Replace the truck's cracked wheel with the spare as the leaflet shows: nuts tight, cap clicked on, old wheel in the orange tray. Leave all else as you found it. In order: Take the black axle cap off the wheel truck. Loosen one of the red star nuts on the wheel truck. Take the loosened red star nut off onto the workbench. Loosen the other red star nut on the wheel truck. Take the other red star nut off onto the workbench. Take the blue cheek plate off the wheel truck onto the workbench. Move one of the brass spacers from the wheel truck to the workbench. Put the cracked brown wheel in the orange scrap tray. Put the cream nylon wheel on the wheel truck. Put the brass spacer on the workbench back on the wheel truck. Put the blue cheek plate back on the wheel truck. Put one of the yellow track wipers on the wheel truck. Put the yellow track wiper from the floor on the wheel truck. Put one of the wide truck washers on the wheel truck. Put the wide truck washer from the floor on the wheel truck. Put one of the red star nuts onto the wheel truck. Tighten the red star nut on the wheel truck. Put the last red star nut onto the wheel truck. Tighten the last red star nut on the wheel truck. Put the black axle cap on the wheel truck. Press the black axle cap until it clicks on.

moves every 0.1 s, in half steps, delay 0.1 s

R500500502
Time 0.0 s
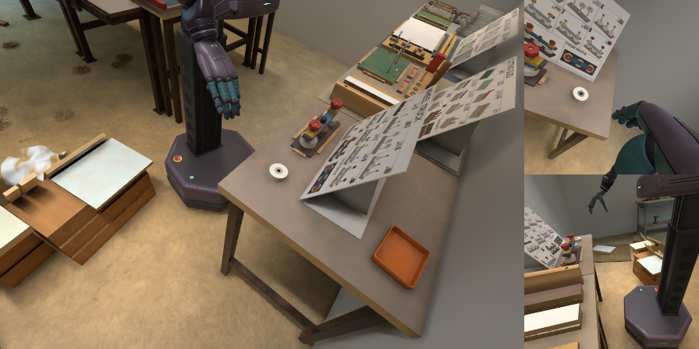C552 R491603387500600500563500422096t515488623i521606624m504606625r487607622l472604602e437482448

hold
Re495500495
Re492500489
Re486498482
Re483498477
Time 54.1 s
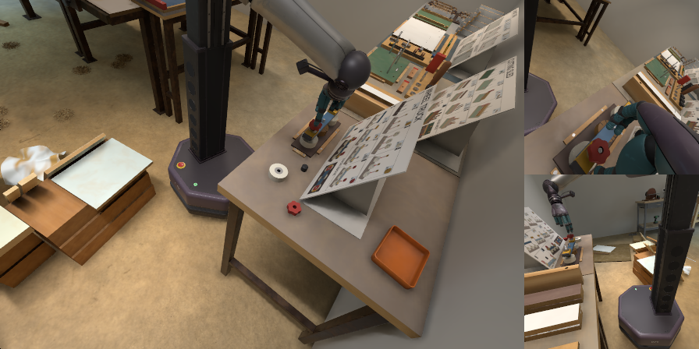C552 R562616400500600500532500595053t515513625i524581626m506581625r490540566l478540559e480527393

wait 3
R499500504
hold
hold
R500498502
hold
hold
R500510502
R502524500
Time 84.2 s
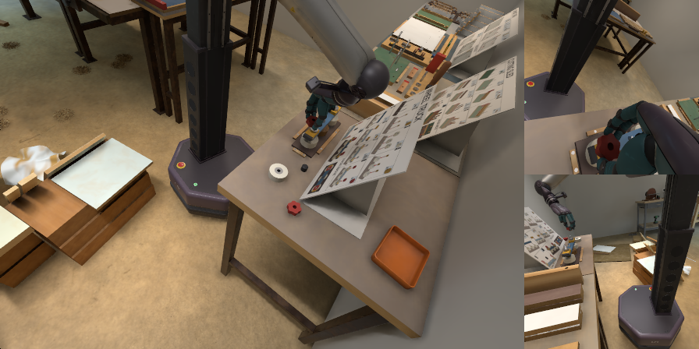C552 R555616391499600500496500600030t515523624i524568625m506569625r490543556l478541551e494519392

R404546397500626498500
R406552397500622498500
R406556397498622500500
R409562402498626500500e391538539
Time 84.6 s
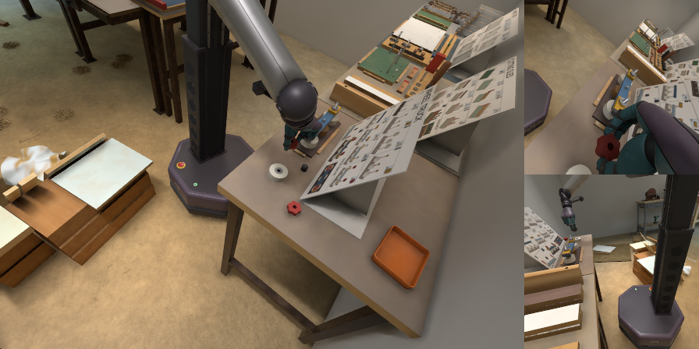C552 R539624374500600501565500576030t515523624i524568625m506569625r490543556l478541551e469523395

R415564407498630500500
R428560423498630500500
R444554441498626500500
R465548465498602500500
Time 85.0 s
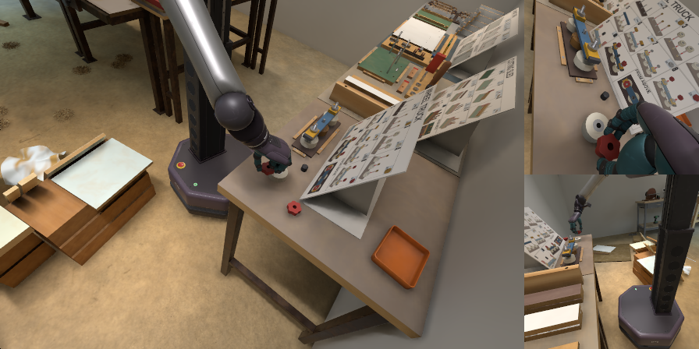C552 R525635358500600501599500510030t515523624i524568625m506569625r490543556l478541551e453528402

R480544483498574500500
R493538495498542500500
R500532500498520500500
R502520502
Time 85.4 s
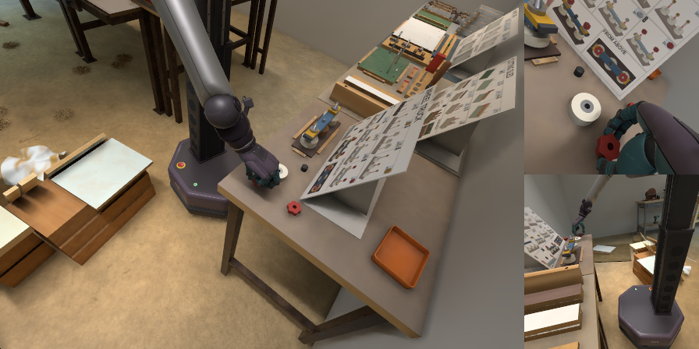C552 R521642354500600501595500468030t515523624i524568625m506569625r490543556l478541551e449529404

hold
R500502502
hold
hold
hold
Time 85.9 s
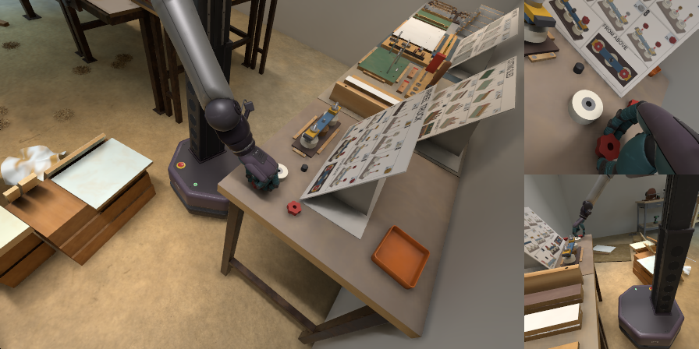C552 R521645354500600500594500467030t515523624i524568625m506569625r490543556l478541551e449531404

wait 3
R502498502
hold
Rt501523493i498489497m501489496
hold
hold
Rt501513497i499494498m500494498
R500496502t501501500i500499500m499499500
